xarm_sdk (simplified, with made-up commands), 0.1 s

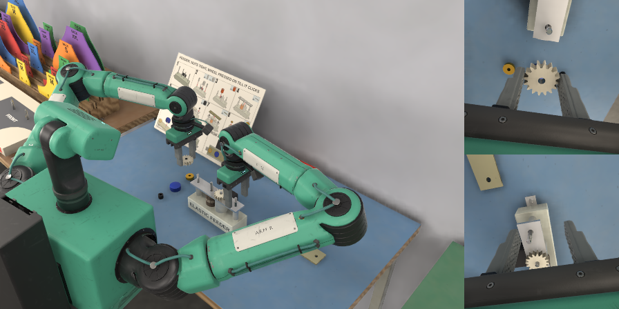R 440 -197 1011, 0 -1 -100, -99 17 0, 57. L 505 37 1016, 0 0 -100, -99 17 0, 43. Base. Camera -426 -755 1924, 67 44 -59, 55 -83 0
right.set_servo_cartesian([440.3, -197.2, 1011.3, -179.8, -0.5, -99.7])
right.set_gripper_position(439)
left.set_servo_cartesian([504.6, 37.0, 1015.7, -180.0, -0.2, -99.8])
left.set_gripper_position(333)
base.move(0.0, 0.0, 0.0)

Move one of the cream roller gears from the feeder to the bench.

right.set_servo_cartesian([464.2, -148.9, 1010.4, -179.6, -0.2, -99.7])
left.set_servo_cartesian([513.6, 89.7, 1011.8, -180.0, 0.0, -99.8])
left.set_gripper_position(285)
